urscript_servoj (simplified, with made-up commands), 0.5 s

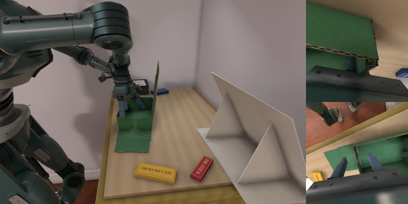R joints 97 13 -116 100 -88 65 -78, 399 -15 889, 0 0 -100, 29 96 0, 62. L joints 50 44 -76 101 35 -57 49, 521 164 817, 52 -15 -84, 27 96 0, 9. Torso joints 421. Base. Camera 321 -760 1237, 24 89 -39, 96 -27 0
right: servoj([1.6861, 0.2342, -2.0238, 1.7459, -1.5288, 1.1344, -1.3696])
right: rq_move(111)
left: servoj([0.8647, 0.7655, -1.3198, 1.7637, 0.6081, -1.0027, 0.8541])
left: rq_move(234)
set_torso([0.421])
set_base([0.000, 0.000, 0.0000])

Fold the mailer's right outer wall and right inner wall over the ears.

right: servoj([1.6879, 0.2642, -2.0294, 1.7543, -1.5308, 1.1330, -1.3917])
left: servoj([0.8293, 0.7669, -1.3231, 1.7601, 0.5310, -0.9595, 0.8950])
left: rq_move(236)
set_base([0.000, 0.000, 0.0001])
